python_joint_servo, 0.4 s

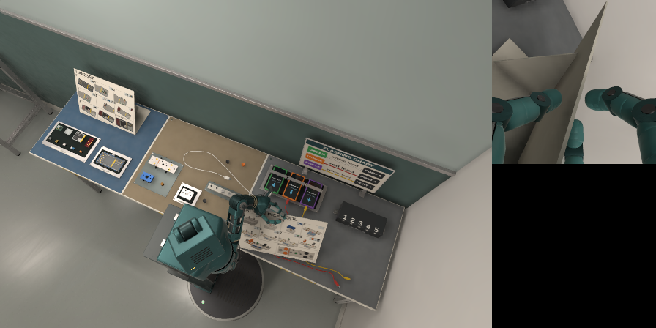R joints -99 1 127 -40 -94 125, 232 314 258, 90 -5 -44, 18 -86 47, 26, tips 0 -22 153, 18 10 152, -18 11 152. Torso joints 825. Base. Camera 286 -122 1848, -18 36 -91, 92 38 -3
arm.servo_j([-1.726, 0.018, 2.221, -0.697, -1.640, 2.188])
arm.gripper.move(0.026)
arm.move_thumb(0.000, -0.022, 0.153)
arm.move_index(0.018, 0.010, 0.152)
arm.move_middle(-0.018, 0.011, 0.152)
torso.move(0.825)
base.move(0.000, 0.000, 0.000)

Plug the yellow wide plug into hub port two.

arm.servo_j([-1.728, 0.179, 2.238, -0.714, -1.775, 2.073])
arm.move_index(0.018, 0.011, 0.152)
